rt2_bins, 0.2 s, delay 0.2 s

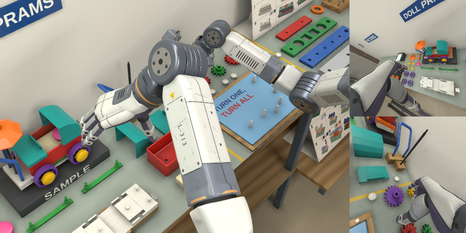R 551 -543 58, 0 0 -100, 100 0 0, 59, tips 15 -3 124, 15 97 125, 6 44 75, -10 40 66, -22 39 60. L 625 -2 420, 0 0 -100, -100 0 0, 96, tips 15 12 123, 21 -106 124, 4 -106 125, -13 -107 122, -28 -104 102. Base. Camera 484 548 1074, 5 -68 -73, -100 -9 1

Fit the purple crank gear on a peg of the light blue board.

0 134 138 129 128 128 127 99 128 128 128 128 128 128 128 128 128 128 128 128 128 128 128 128 128 128 128 128 128 0 128 128 128 128 128 128 128 128 128 128 128 128 128 128 128 128 128 128
